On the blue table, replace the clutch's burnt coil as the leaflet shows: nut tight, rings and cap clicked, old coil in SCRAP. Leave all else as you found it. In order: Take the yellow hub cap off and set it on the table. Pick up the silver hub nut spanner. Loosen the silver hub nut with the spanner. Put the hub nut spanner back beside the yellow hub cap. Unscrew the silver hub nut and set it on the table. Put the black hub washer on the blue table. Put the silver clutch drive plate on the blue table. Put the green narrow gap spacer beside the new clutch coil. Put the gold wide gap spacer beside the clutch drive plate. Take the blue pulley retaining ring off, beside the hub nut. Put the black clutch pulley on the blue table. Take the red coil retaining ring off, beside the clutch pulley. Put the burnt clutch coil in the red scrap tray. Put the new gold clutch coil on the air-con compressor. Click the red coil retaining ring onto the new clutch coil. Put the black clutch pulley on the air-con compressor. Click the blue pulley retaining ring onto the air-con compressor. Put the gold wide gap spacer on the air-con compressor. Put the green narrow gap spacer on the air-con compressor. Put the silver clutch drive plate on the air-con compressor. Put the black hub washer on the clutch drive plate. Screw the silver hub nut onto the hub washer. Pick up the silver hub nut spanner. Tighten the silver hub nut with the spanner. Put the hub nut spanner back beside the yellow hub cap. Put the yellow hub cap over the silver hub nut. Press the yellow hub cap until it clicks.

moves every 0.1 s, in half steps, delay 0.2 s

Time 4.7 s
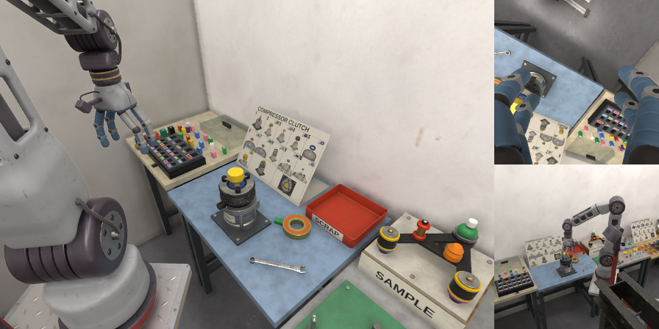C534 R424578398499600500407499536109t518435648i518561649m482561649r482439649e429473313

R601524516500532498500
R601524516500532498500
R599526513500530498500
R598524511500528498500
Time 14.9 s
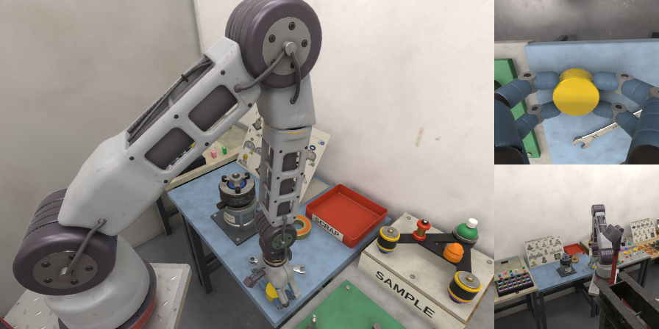C534 R511674351500600500438500579033t520475630i518525631m482525631r482474632e509516350

Rt500496501i500504500m500504500r500496500
Rt500493502i500509501m500509501r500492501
Rt499494501i500507501m500507501r500494501
Rt499497501i500504501m500504501
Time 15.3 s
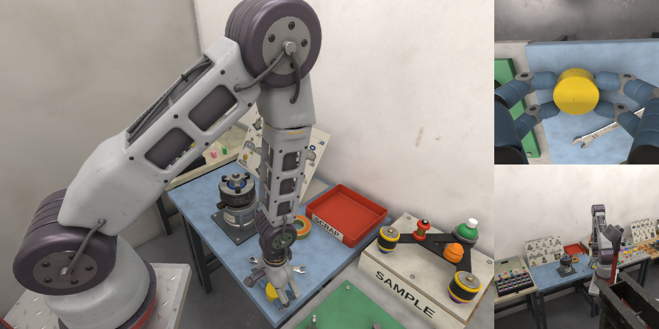C534 R511674351500600500438500579040t520472631i518528631m482528631r482471631e509516350

hold
R500492500
R500484500
R500470500
R500456502500504500500t499502498i500498498m500498498r500502498
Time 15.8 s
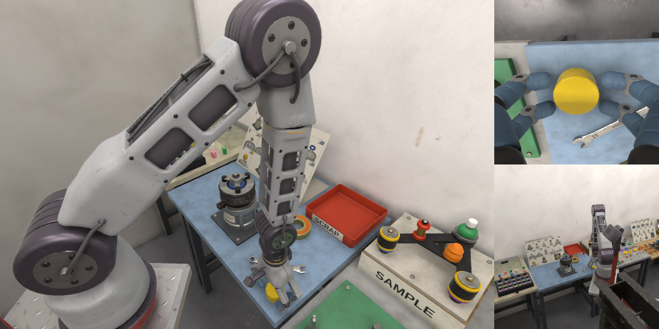C534 R511673351500600500438500579050t519467632i518533632m482534632r482467632e509515350

R496444509500520500500t499505498i500495498m500495498r500505498
R491442523500540500500i500495499m500495499
R483452544500558500500i500495500m500496500r500504500
R476466562500570500500t500503500i500495500m500495500r500505500
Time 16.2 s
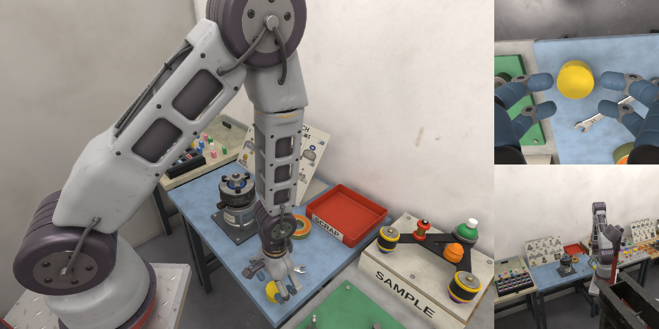C534 R511665352500600500443500582045t518470631i518531631m482532631r482469631e502507348

R473484578500574502500t500505500i500495500m500495500r500505500
R471500586500572500500t500503499i500497499m500496499r500503499
R473516576500566500500t500509496i500487494m500487494r500513494
R479526557500554500500t500499500i500499500m500499500r500501500
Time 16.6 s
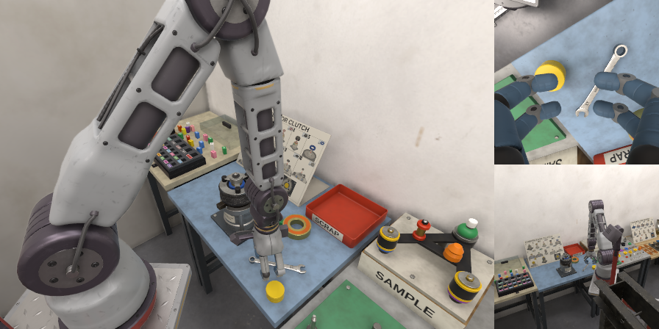C534 R506657364500600500486500599034t518474631i518525630m482526631r482474631e492501355

R490530533500532500500t500501500i500495499m500495499r500505499
R495526515500512500500t500497502i500505503m500505503r500495503
R499514504
hold
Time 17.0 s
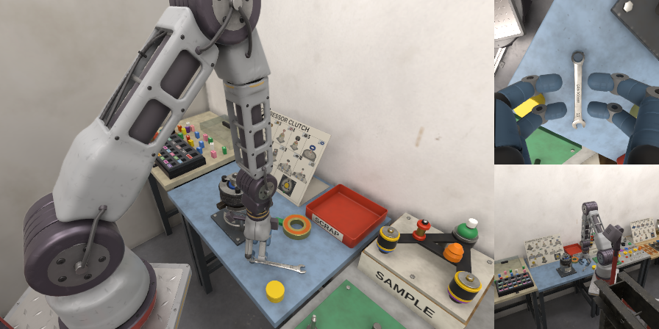C534 R501662376500600500523500597026t518478629i518520629m482520629r482480629e490505367

hold
hold
R496512499
R494524501
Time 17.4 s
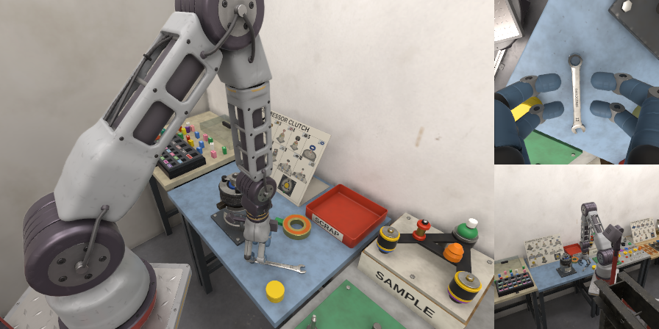C534 R501664377500600500524500597030t518477630i518523630m482523631r482477630e491507368

R494538501
R496546501
R496544499
R498530500
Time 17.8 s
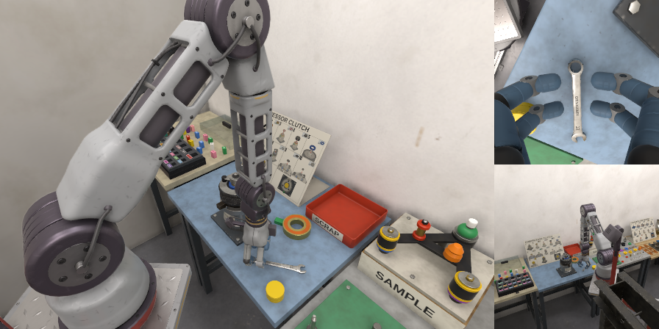C534 R500670377500600500524500597030t518477630i518523630m482523631r482477630e493511371

R500516500
hold
hold
hold
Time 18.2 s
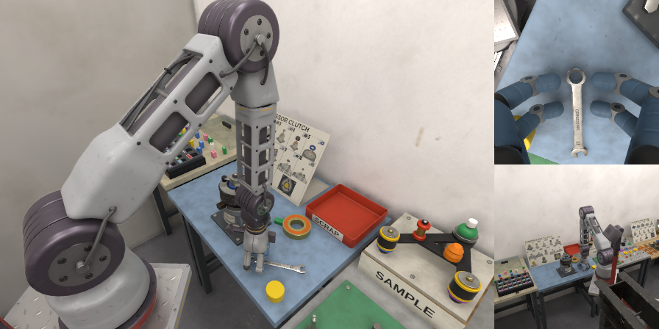C534 R500675377500600500524500597030t518477630i518523630m482523631r482477630e497517374

R500502500
R500506500
R500508500
R500508500
R500510500
R500510500
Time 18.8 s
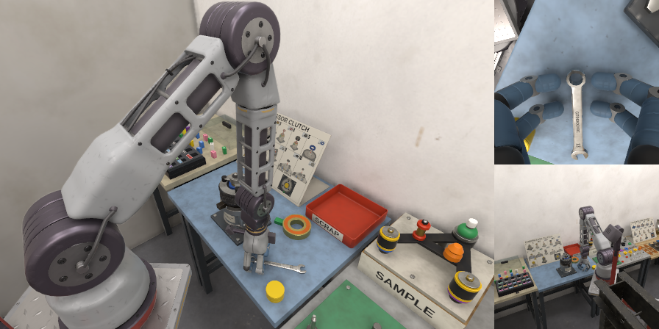C534 R500676377500600500524500597030t518477630i518523630m482523631r482477630e497518374

R500510500
R500500500
hold
hold
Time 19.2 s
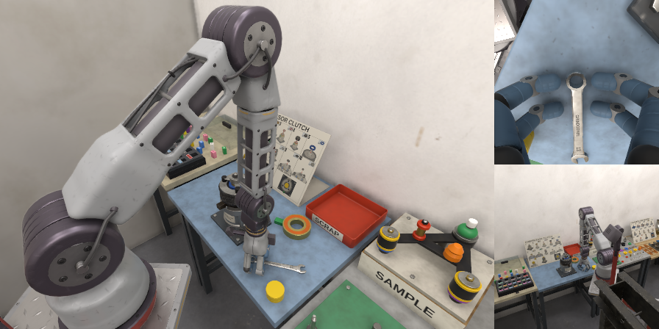C534 R500678377500600500524500597030t518477630i518523630m482523630r482477630e498519375

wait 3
R500502500t500504500i500498500m500497500r500502500
Rt500507500i500495500m500495500r500505500
R500504500
Ri500495500m500495500r500505500
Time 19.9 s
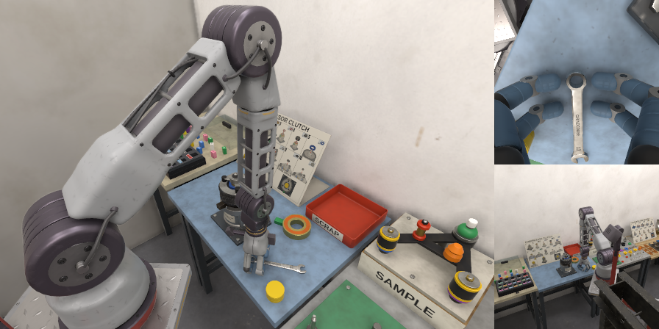C534 R500677377500600500524500597029t518477630i518523630m482523630r482477630e498519375

Ri500496501m500495501r500504501
Rt500501501i500496501r500504501
Rt500502501i500496501m500495501r500504501
Rt500498500i500501500m500495500r500505500
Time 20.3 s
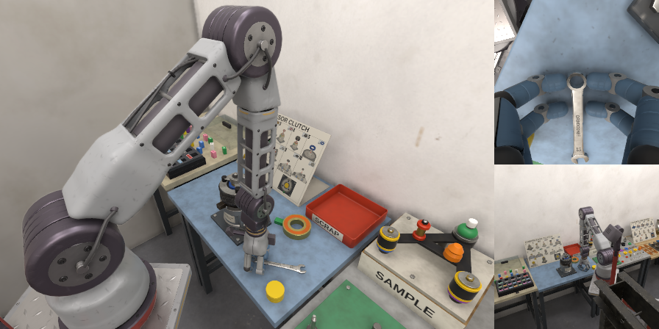C534 R500678377500600500524500597017t518483630i518517630m482517630r482483630e498519375

R500504500i500501500m500495500r500505500
Rm500499500r500505500
Rt500505498i500492496m500493496r500507496
Rt500511495i500485492m500486491r500513491
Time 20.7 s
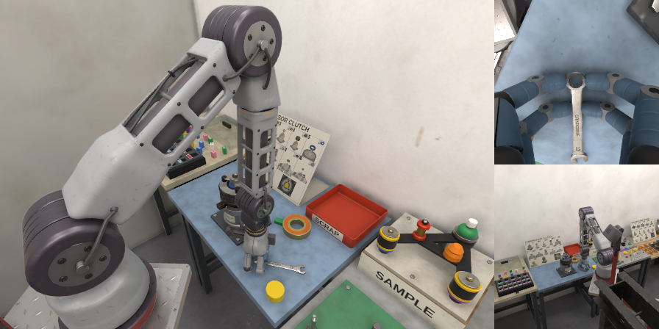C534 R500677377500600500524500597018t518482630i518516630m482512631r482487631e498519375

Rt500514493i500480488m500480487r500519487
Rr500518489
R500500500m500482490
R500494500
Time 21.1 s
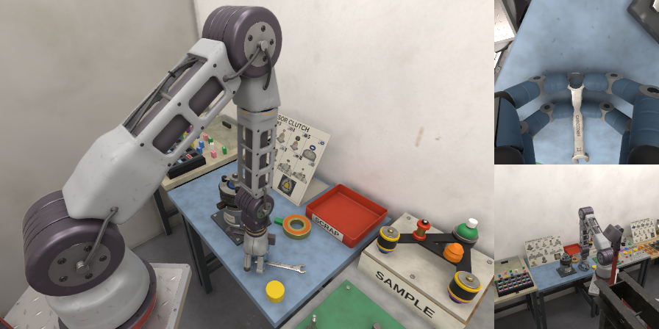C534 R500678377500600500524500597013t518485630i518514630m482511629r482489629e498520375

R500482500t501512493
R500464500m500482489
R500446500
R498424500
R498406500
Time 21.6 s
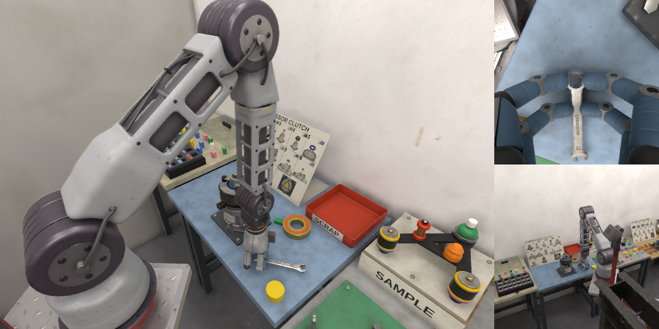C534 R500674377500600500524500597013t519485630i518514630m482511629r482489629e496516373

R500394500
R500390500500504502500
R498388500500522502500
R498388500500544500500
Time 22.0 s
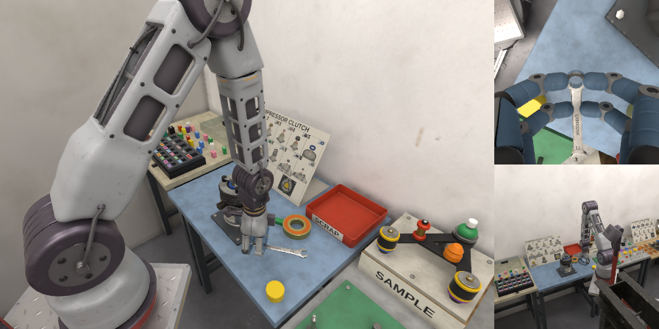C534 R500655377500600500524500597013t519485630i518514630m482511629r482489629e484499364

R501388504500562500500
R504394511500574502500
R507412526500582502500
R510434541500588500500
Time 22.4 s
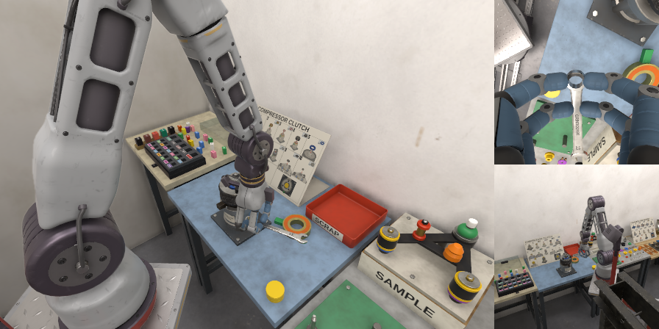C534 R500631377500600500550500587013t519485630i518514630m482511629r482489629e466484350

R518462563500594500500
R524484578500600502500
R528498595500602502500t499512492r500517490
R529500603500600500500
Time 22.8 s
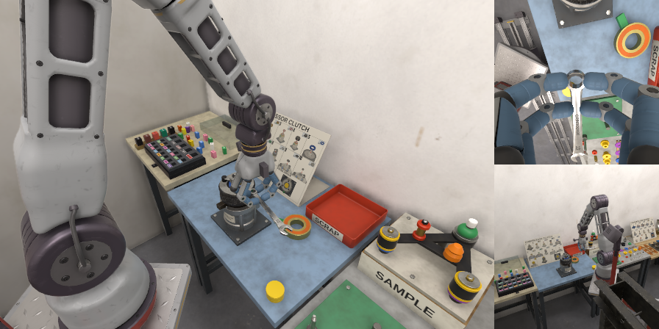C534 R502616385501600500591499540013t519485630i518514630m482511629r482489629e457479346

R530504610500598500500
R532504610500594500500
R532502610502588500500
R530502608502580500500
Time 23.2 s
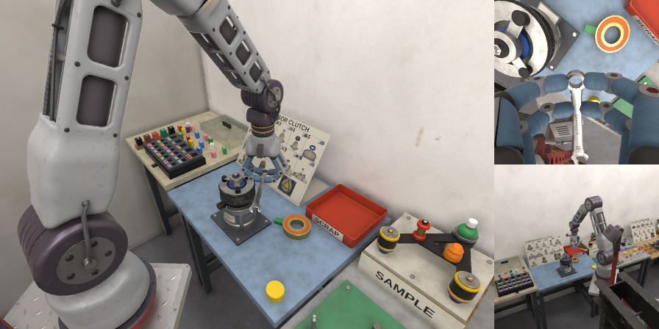C534 R508617407500600500595500470013t517485630i518514630m482511630r482489629e463485358

R529504601500568500500
R528506595500556500500
R522510576500534500500
R516518556
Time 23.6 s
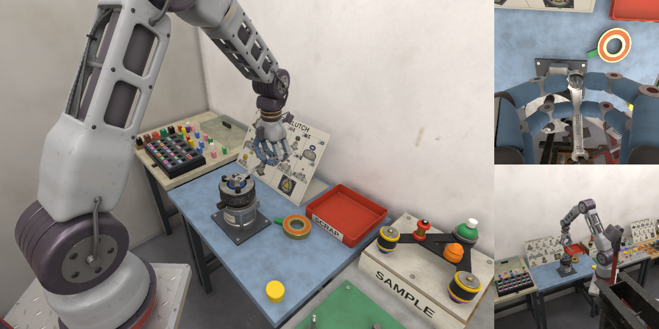C534 R514617429500600500563500422013t517485630i518514630m482511630r482489629e469494371

R508526530
R504528511
R500518500
hold
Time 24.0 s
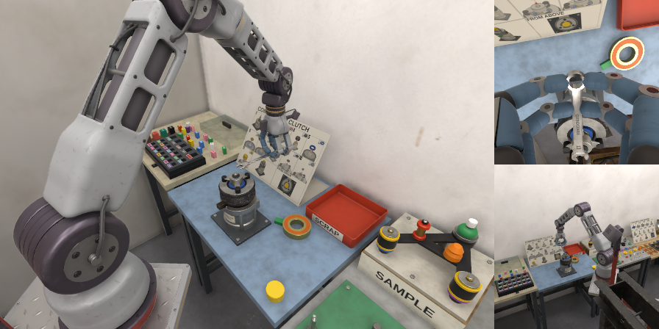C534 R518621442500600499551499414013t517485630i518514630m482511630r482489629e472502380

hold
hold
R505500487502512500500
R509502473500522500500
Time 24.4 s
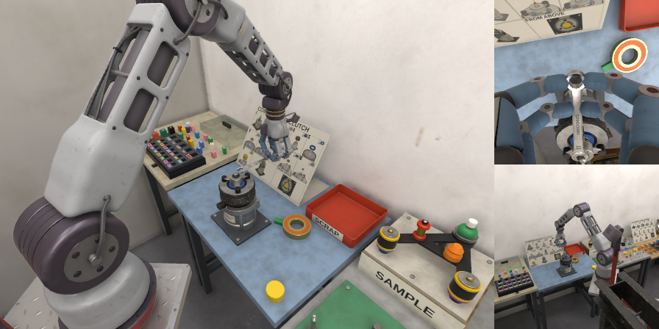C534 R518623442500600500551500414013t517485630i518514630m482511630r482489629e473503380

R513502466500526500500
R510504471500522500500
R504504480500514500500
R498506491t501512492i500480488m500483490
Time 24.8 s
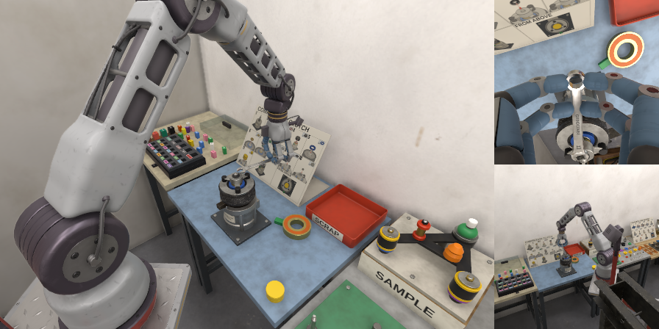C534 R519624437500600500540500408013t517485630i518514630m482511630r482489629e474501378

R496506497
R498504500
hold
hold
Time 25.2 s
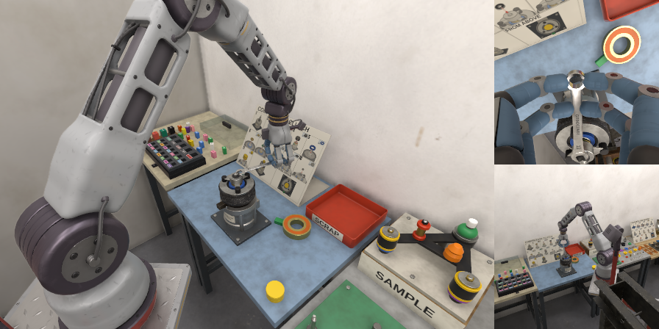C534 R519625435500600500534500406013t518485630i518514630m482511630r482489630e474501377

hold
R500500498
R499500496
R497500495
R497500495i500480487r500516491
hold
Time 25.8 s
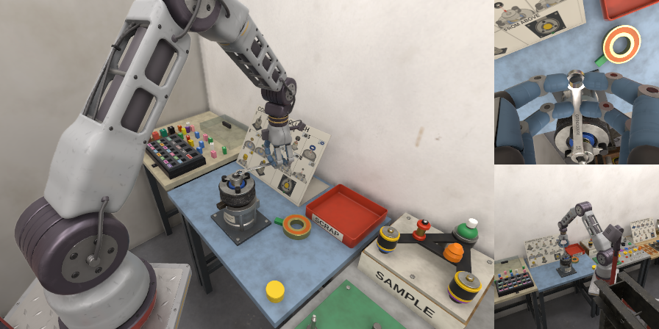C534 R519625434500600500534500406013t518485630i518514630m482511630r482489630e474501377

R496500499
R496500499
R496500497
R497500495
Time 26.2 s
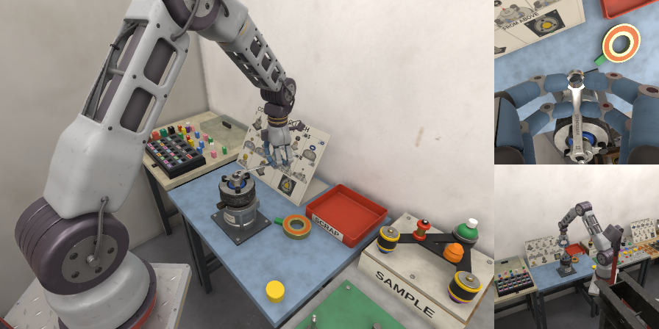C534 R519625434500600500534500406013t518485630i518514630m482511630r482489630e474500377

R494500497
R493500497
R493502497
R493500495
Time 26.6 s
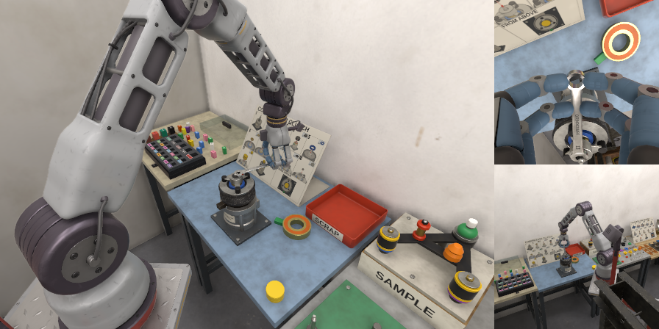C534 R518625433500600500534500406013t518485630i518514630m482511630r482489630e473500376

hold
hold
hold
R499500504500498500500
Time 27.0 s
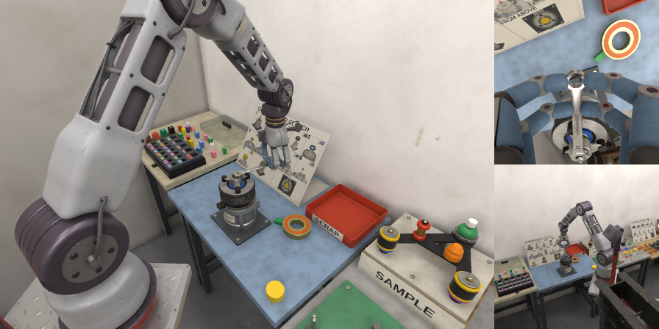C534 R517625432500600500534500406013t518485630i518514630m482511630r482489630e473499376

R498500508500494500500
R498500512500490498500i500480486r500517491
R495500513500490498500
R493500513500490500500
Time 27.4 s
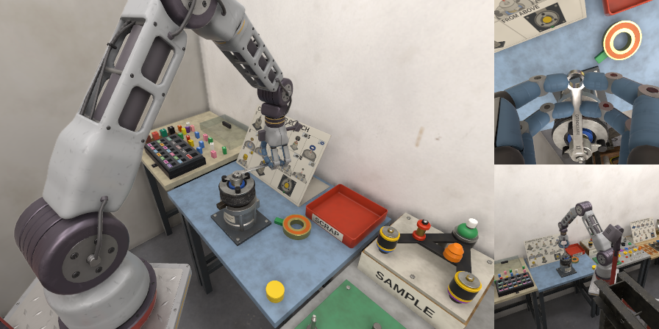C534 R516625433500600500537500407013t518485630i518514630m482511630r482489630e473500376

R493502513500488500500
R496502511500490500500
R496500509500492500500
hold
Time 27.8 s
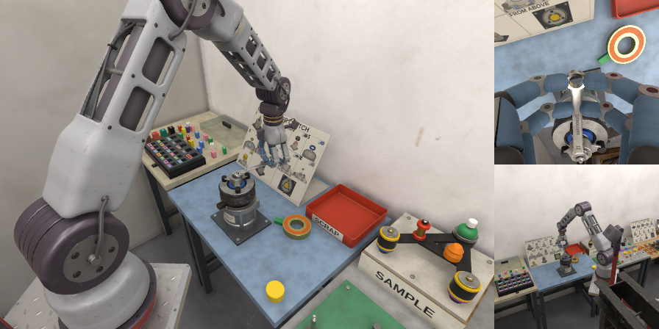C534 R515625436500600500544500410013t518485630i518515630m482511630r482489630e472500378

R499500506502498498500
R499500504
hold
R497500506500496498500
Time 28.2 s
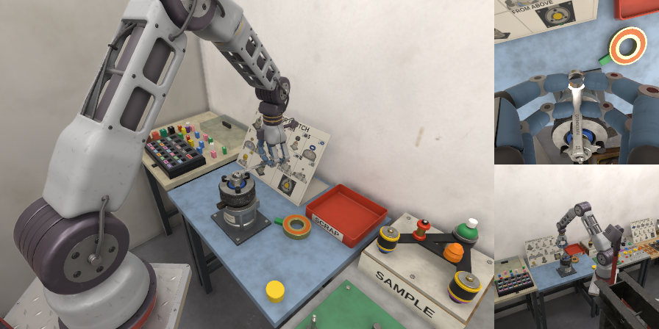C534 R515625437500600500546500411013t518485630i518515630m482511630r482489630e472501378

R488500518500482498500
R477500534500466500500
R465500544500454500500
R456500548502446498500
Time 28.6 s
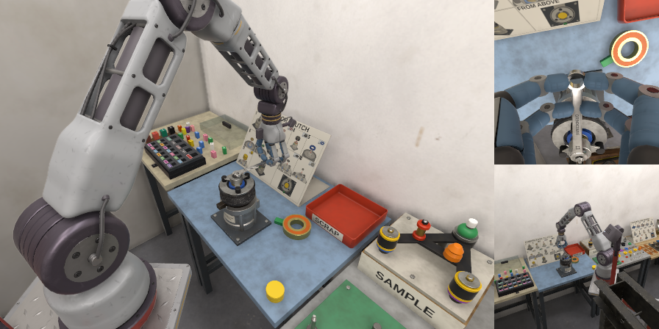C534 R514625439500600500553500415013t518486629i518515630m482511630r482489630e472501379

R446500545502440498500
R437502543500436500500
R426502536500430500500
R419502529502426500500i500479485r500516492
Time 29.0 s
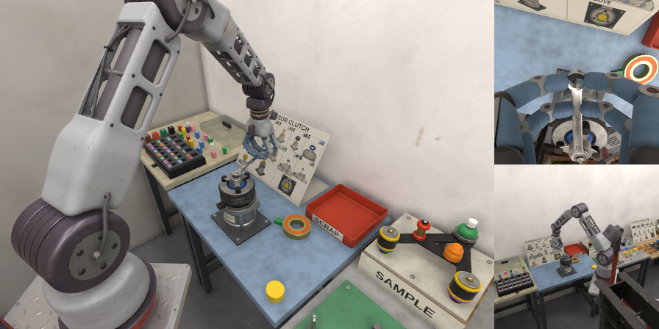C534 R504625449500600500582500443013t518485630i518515630m482511630r482489630e467502384

R411500517502424500500
R407502504500422500500
R406500490500420500500
R409500478502418500500
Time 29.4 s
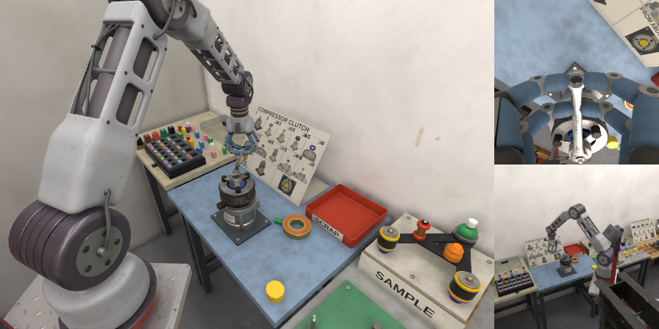C534 R487625454500600500600500492013t518485630i518515630m482511630r482489630e459501387

R411500464502418500500
R417502453502420500500
R428502443502422500500
R437502437502424500500
